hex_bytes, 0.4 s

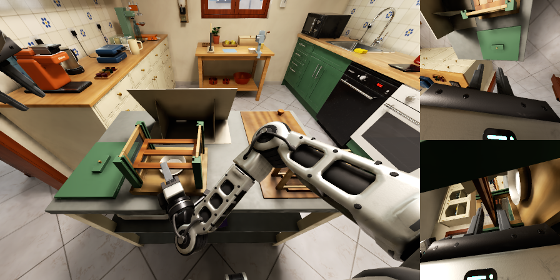R -144 391 250, -49 -1 87, 0 100 1, 28. L -364 138 254, -14 93 35, -37 27 -89, 28. Base. Head -5 46. Camera 507, 0 71 70, 100 0 0

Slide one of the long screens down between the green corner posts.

801804674800800800BEB800800800800800800BED800800800800800
